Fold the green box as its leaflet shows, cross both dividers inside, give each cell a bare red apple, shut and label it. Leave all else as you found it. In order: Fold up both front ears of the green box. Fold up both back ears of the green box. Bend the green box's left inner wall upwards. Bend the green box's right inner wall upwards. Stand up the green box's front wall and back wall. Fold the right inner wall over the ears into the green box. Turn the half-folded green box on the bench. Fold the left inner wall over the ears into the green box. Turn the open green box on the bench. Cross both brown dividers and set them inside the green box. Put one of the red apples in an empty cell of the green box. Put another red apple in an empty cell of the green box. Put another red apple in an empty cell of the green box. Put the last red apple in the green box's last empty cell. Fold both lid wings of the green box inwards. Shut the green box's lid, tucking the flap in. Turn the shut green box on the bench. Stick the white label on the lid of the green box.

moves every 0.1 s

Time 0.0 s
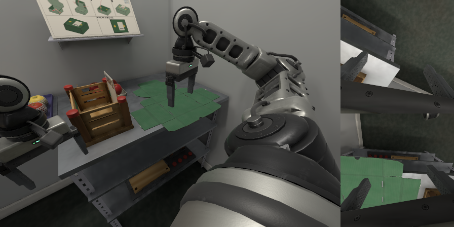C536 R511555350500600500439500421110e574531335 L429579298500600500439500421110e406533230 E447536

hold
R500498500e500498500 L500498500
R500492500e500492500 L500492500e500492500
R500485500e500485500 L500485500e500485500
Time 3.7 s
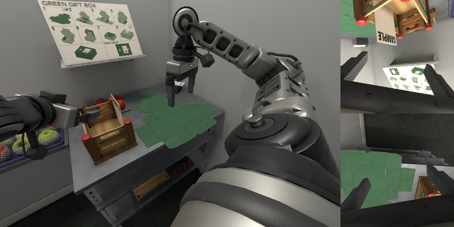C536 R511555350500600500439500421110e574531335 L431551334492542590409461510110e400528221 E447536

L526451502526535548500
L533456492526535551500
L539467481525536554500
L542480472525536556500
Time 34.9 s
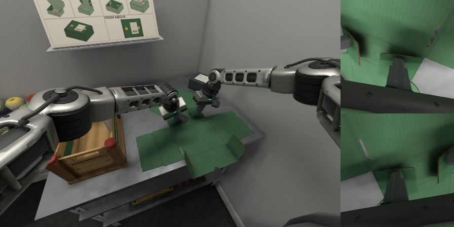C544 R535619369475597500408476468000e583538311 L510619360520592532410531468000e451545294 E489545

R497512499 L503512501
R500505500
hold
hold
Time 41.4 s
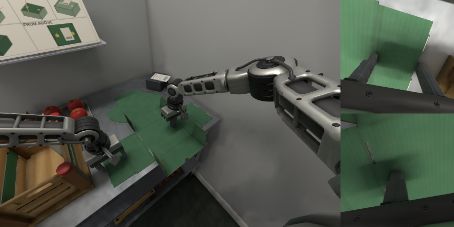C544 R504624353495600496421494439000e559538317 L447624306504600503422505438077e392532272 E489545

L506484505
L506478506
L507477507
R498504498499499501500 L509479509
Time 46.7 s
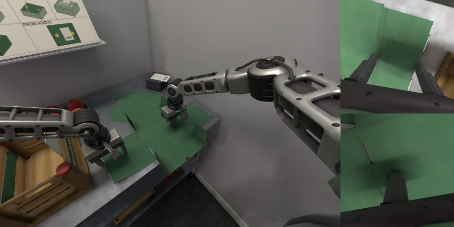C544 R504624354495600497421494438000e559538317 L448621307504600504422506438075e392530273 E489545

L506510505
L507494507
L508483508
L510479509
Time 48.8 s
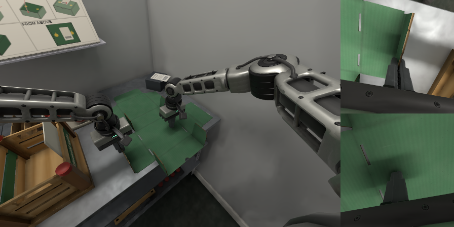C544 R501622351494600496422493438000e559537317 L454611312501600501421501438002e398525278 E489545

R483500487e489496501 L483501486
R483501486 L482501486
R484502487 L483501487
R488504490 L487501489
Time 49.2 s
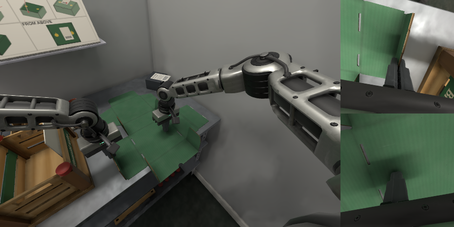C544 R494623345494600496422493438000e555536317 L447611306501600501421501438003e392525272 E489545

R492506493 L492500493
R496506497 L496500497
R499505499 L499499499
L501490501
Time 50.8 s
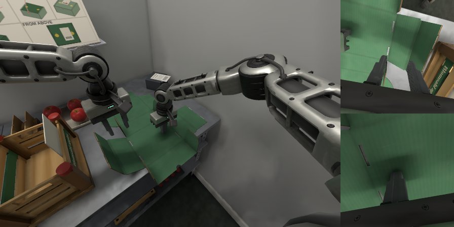C544 R493624344494600496422493438000e553537317 L459583316500600500422500438040e401512277 E489545

L500494501
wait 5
L500501501
hold
hold
hold
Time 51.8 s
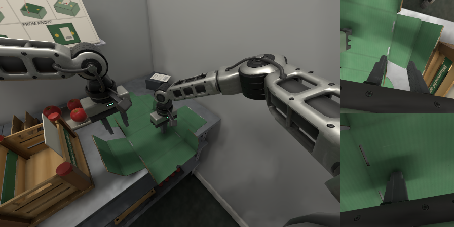C544 R493624344494600496422493438000e553537317 L459582316500600500422500438040e401512277 E489545

R501499501 L503505507501492499497e504499503
R502493502 L507510513501485498494e509501507
R503488503 L509512515501482498500
R504486503500500500510 L510512514501482498500
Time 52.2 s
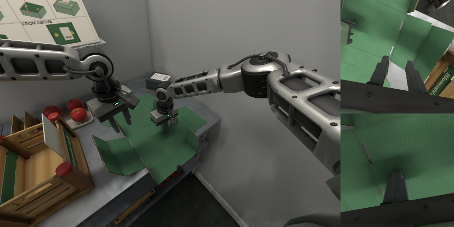C544 R494621344494600496422493438000e555535317 L462585320502600501434502425034e404512279 E489545

R505487505500500500507 L509512514501482498500
R507490506 L509513514501482497495
R511493509500500500507 L509515514501482497500
R513494510500500500515 L509516512501482498500
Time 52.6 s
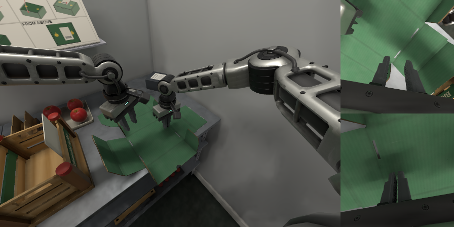C544 R497617347494600496422493438011e558533317 L466591326505600503456505410029e408516283 E489545

R515495511 L509515509501482498500
R515496511500500500508 L507513506500482498500
R515497512e508496499 L506513504500482498500
R516498513500500500509 L506514504499482498497
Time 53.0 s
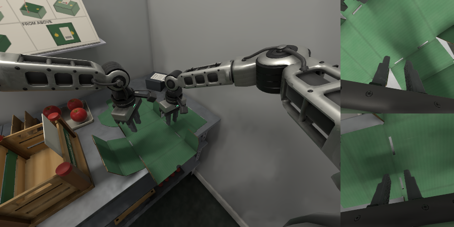C544 R503615352494600496422493438027e561532317 L469597329507600505482506402029e411519285 E489545

R517498513 L507515503499482498500
R517499512500500499509 L508516503499482498500
R517499512 L508516503500482498500
R517499512500500500509 L507516503500483498497
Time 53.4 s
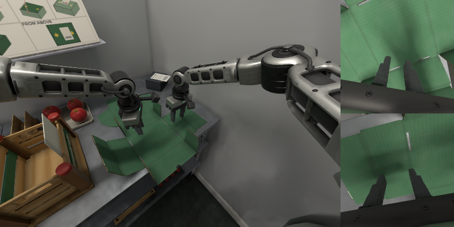C544 R510614357495600496422493438045e564532317 L472604331508599505510505401026e414523287 E489545

R518498513 L507516503499483498500
R518498513501500500508 L507516503499482498500e508506504
R517498513 L507516503499482498500
R517499512500500500506 L507516503500482498497
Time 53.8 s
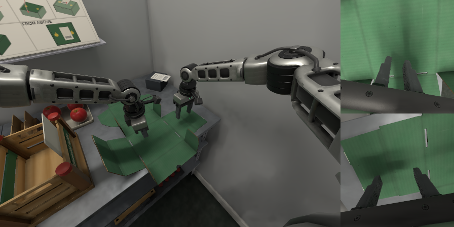C544 R518613363495600497422494438062e568533316 L475611332510599506535503406023e417526289 E489545

R516501512 L507516503500482498500
R516504512500500499503 L506516503499482498500
R515507512e497502500 L506517503499485498500
R514509511500500500504e497504500 L505517502500489499500
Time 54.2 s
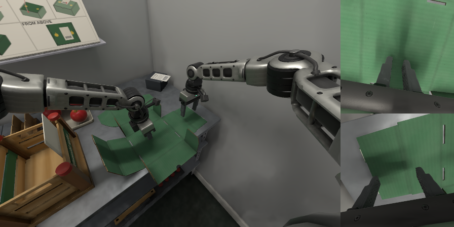C544 R525615368495600496422494438071e568534316 L478618333511599508558500418020e420530291 E489545

R514509511 L503519501500494499500
R513509510 L500519500
R508505506 L500513500
hold
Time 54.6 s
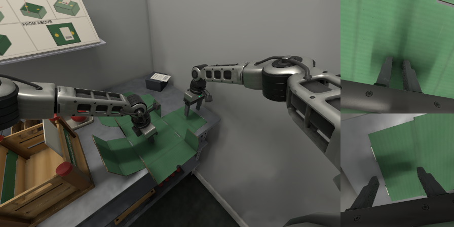C544 R530618372495600496422493438075e567538316 L479624334511599509562500422020e422534291 E489545

hold
hold
hold
hold
R500501502
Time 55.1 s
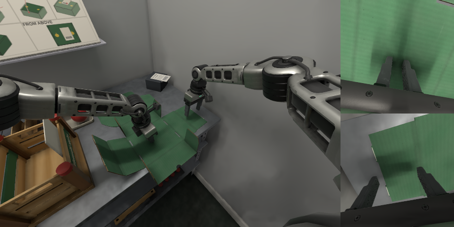C544 R530618372495600496422494438075e567537316 L479624334511599508562500422020e422534292 E489545

hold
hold
hold
R499509501 L500508500
R499517501 L500510500
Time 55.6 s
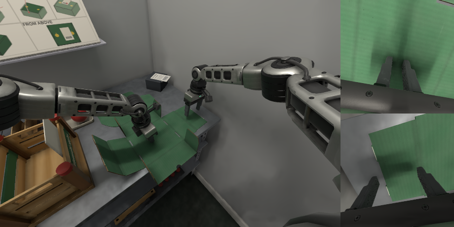C544 R530619372495600496422494438075e566539316 L479624334511599509562500422020e422534292 E489545

R498518500 L501511501
R496513499
R494507497
R493502496
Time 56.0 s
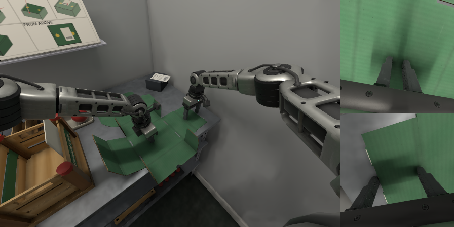C544 R529624372495600497422494438076e565542317 L479624334511599508562500422020e422535292 E489545

R493494496
R494485496499499501500
R492480495
R490480493
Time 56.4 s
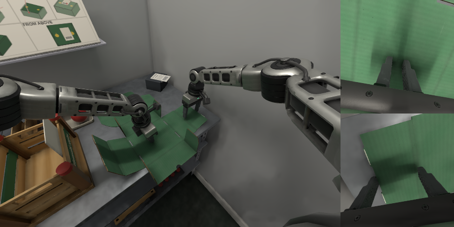C544 R528619371496600498422495438077e567538317 L479624334510599508562500422020e422534292 E489545

R488482492
R489486492e503487500
R496494498
R504505505
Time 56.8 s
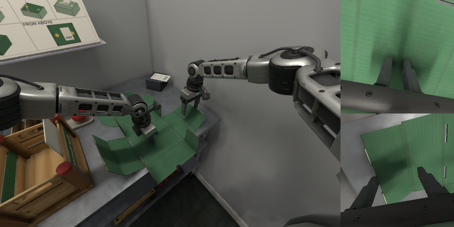C544 R526612369496600498422495438076e568533317 L479624334510599508562500422020e422534292 E489545

R509524509
R509537508
R503529503
R495511497
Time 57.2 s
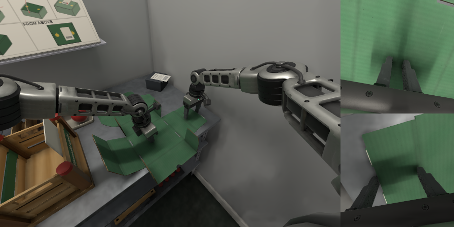C544 R529623371495600496422494438075e565541316 L479623334510599508562500422020e422534292 E489545

R492494496
R491486495
R489482493499500500500
R487482491499500500500e504484500
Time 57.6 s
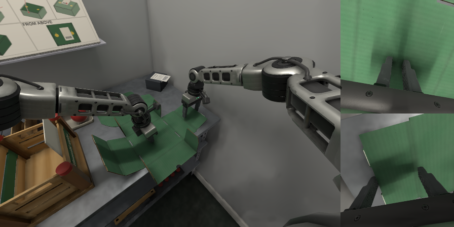C544 R527619371496600498422495438078e567537317 L478624334510599508562500422020e422534292 E489545

R485484489500499500500e503484501
R483488487500499499500e500487501 L501510501
R482493487500500499500e498491501 L501508501
R483498488499499499460e497493501 L500505500
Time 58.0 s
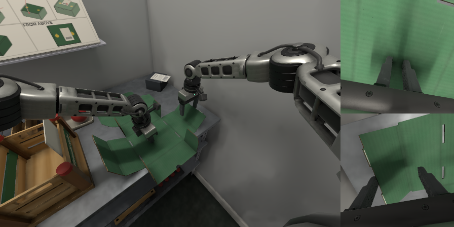C544 R523611367500600501421501438077e568531317 L478624334510599508562500422020e422534292 E489545

R488502491499499501460
R495501496499500501460
R499501498499500501460
R500502499499500500465
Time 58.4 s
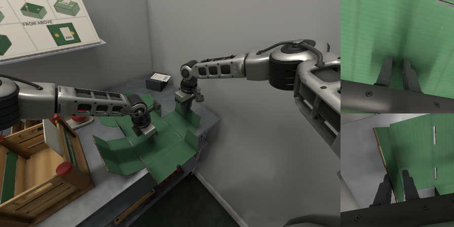C544 R520610365500600501422501438006e567530317 L479624334511599509562500422020e422534291 E489545

R500502499
hold
hold
R498490498
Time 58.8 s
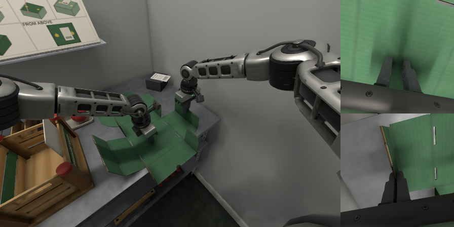C544 R520610365500600501422501438002e567530317 L479624334511599508562500422020e422534291 E489545

R495478497
R490469493
R484465488
R477467482e497478498 L500505500
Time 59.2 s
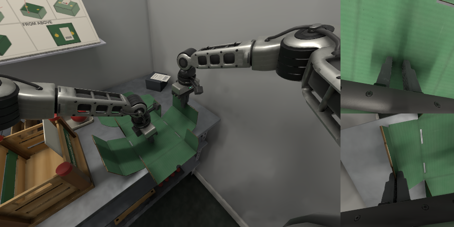C544 R516597361501600501422502438002e568523316 L479624334511599508562500422020e422534291 E489545

R473474479
R472483479
R476491481498499502533
R486495490
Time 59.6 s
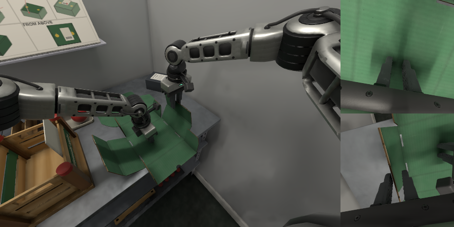C544 R506591353500600501422501437033e565518316 L479624334511599509562500422020e422534291 E489545

R499493500499500501520
R503482503
R502474502
R500481501
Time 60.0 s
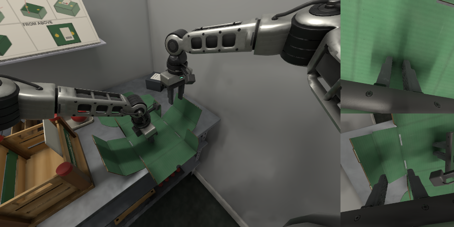C544 R507583354500600501422500437040e566515315 L479624334511599509562500422020e422534291 E489545

hold
hold
hold
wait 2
R505505483500492500503e511495497
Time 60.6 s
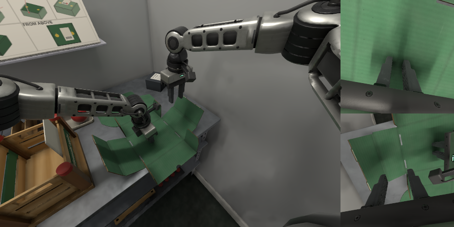C544 R507582353500600500423500437040e566514315 L479624334511599508562500422020e422534291 E489545

R510510465500484501506e525495494
R513512458500481502500e531498492
R512512459499481502504e528500492
R511515461499481501500
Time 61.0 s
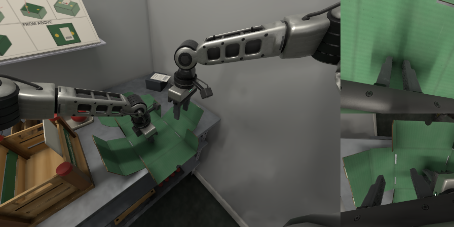C544 R512587335498600500443499418050e577513312 L479624334511599508562500422020e422534291 E489545

R510516464500481501503
R507517471500481501500
R504517479501481501503
R502516486501481500500
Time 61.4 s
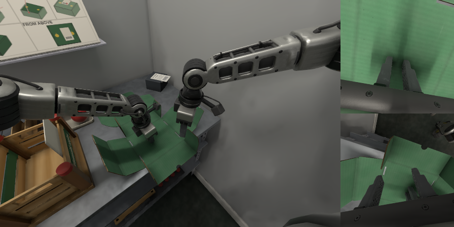C544 R515594324496600501469500405056e584516310 L479624334511599509562500422020e422534291 E489545

R502514490502481500503e501502500
R501514491502481500500
R500514492503481500503
R500515493503481499500
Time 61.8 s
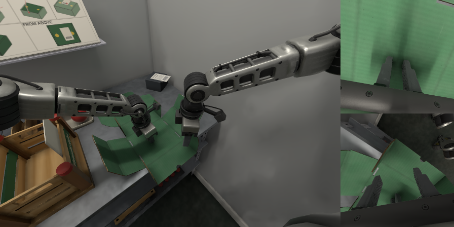C544 R515600320496600504497503400062e584518311 L479624334511599509562500422020e422534291 E489545

R499516494503481499503
R499516494502482500500
R499517494502482500504
R499516495503481500500
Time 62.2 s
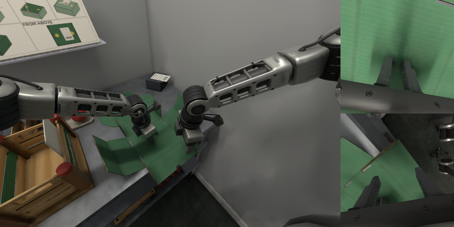C544 R514607317495600506525507403069e582521312 L479624334511599509562500422020e422534291 E489545

R498517495503481500503
R498517495502481500500e493504503
R499517495502481500503e495504502
R499516495503481500500
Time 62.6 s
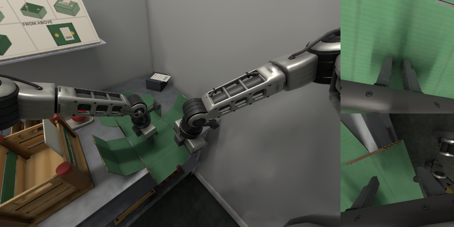C544 R514614315493599508551511415075e580523313 L479623334511599509562500422020e422534291 E489545

R499515495503483500500
R499509497502489500500
R499504499
hold
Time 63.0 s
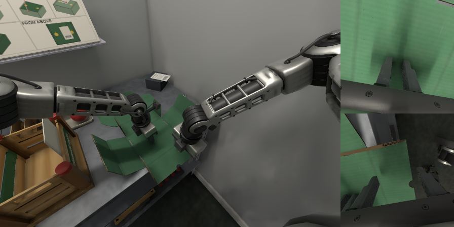C544 R514617313492599510562513423075e579525313 L479623334511599509562500422020e422534291 E489545

hold
R499509501502501501500
R497517501504502503500
R497519502505502504500
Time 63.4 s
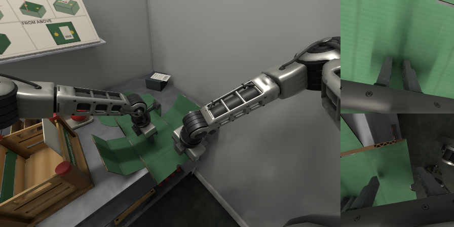C544 R513621313489598514561517422075e579528314 L479623334511599509562500422020e422534291 E489545

R497515505504501504500
R496508507502500502500
R495501508
R495494506498500499500
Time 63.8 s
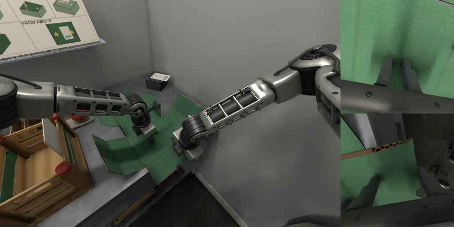C544 R511624316487598516560520423076e578531314 L479623334511599509562500422020e422534291 E489545

R497490504497500497500
R496485505496500497500
R495483506495500496500
R493482508495500496500
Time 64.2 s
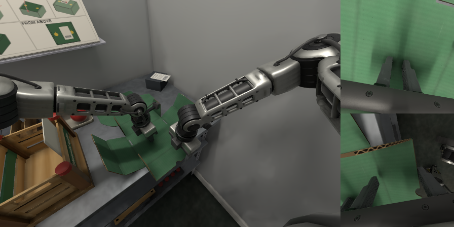C544 R510618317494599509561511422076e576527314 L478623334511599509562500422020e422534291 E489545

R492482510495500496500e490486502
R490483512495500497500e489487502
R489484513496500497500
R489487513497500498500
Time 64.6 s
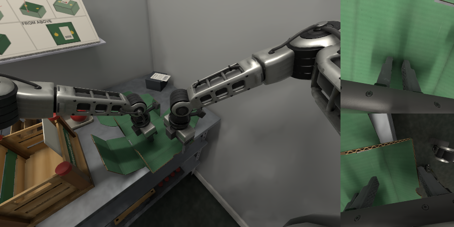C544 R507612321499600502562502421076e571522315 L478623334511599509562500422020e422534291 E489545

R490490511497501499500
R493495508499501500460
R495499504500500501460
R497500502501500501460
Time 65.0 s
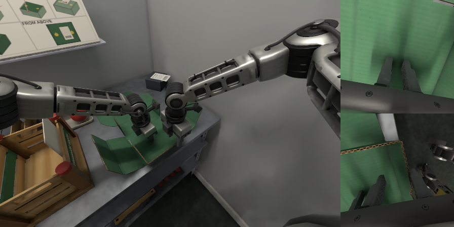C544 R505610323500600500562500421037e569522316 L478623334511599509562500422020e422534291 E489545

R498501503501500501460
R499501502500500500463
hold
hold
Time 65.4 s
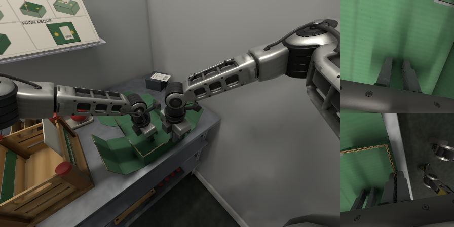C544 R505609324499600501562501422003e569522316 L479623334511599509562500422020e422534291 E489545

hold
hold
hold
L488492513500501500518
L474480526500501500540
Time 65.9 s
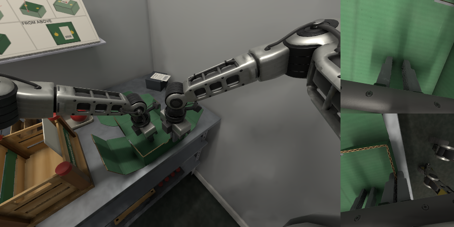C544 R505609324499600501562501422003e569521316 L477622335511599509562500421020e421534291 E489545

L463476532500501499540
L458481528499501499540
L454486525
L456489522499500499500
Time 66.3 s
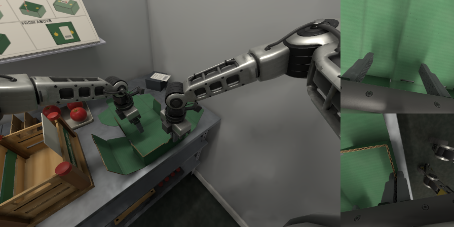C544 R505609324499600501562501421003e569521316 L460613348512599508561499421090e415532288 E489545

L472494513
L490498505
L500500501
hold
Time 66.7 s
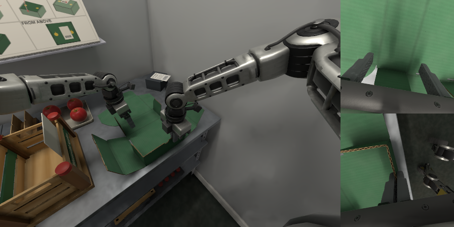C544 R505609324499600501562501421003e569521316 L452612351513599507561498421090e413533288 E489545

hold
hold
L501500500
hold
L501500500
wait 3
L490500493e491494496
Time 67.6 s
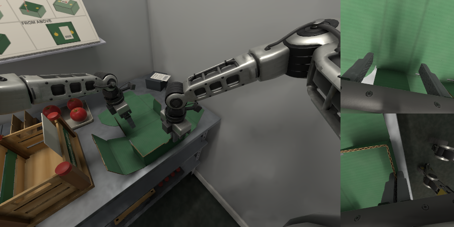C544 R505609324500600501562501421003e569521316 L453612351513599507561498421090e413533288 E489545

L481500485500499500500
L478500484
L484501486
L495500488
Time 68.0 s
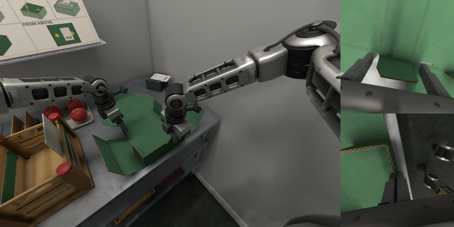C544 R505610324500600500562501421003e569522316 L446613346513599507562498421090e405531283 E489545

L504500488
L506499492
L504497495
L506492493
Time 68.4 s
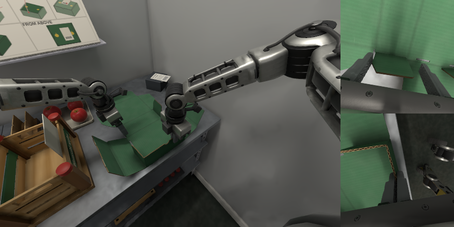C544 R505610323500600500562500422003e569522316 L446612342512599508562498422091e403529282 E489545

R500501500500501500500 L509487488
L514484483499500500500
L517485479
L520489476
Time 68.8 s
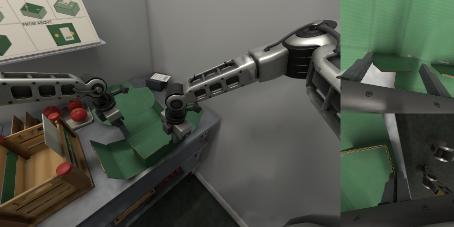C544 R506610323500600500563500422003e569522316 L451605336512599508562499422091e401524280 E489545

L522493474
L522500472
L522506472
L519512474
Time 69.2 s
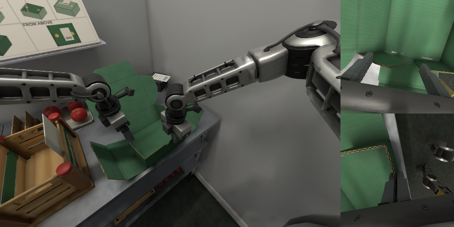C544 R505610323500600500563500422003e569522316 L459602327511599510562501422091e401520279 E489545

L516517478e505502504
L511519483e506505505
L507519489e502508503
L503517495e500512502
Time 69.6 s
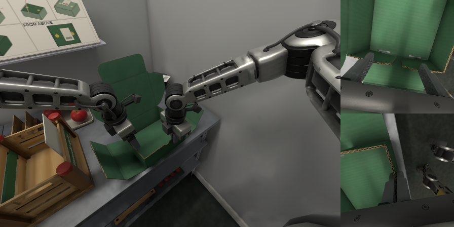C544 R505610323500600500563500422003e568522316 L464603321511599510562502422088e402519281 E489545

L500516499e502510503
L499513501e501508502
Le501508502
hold
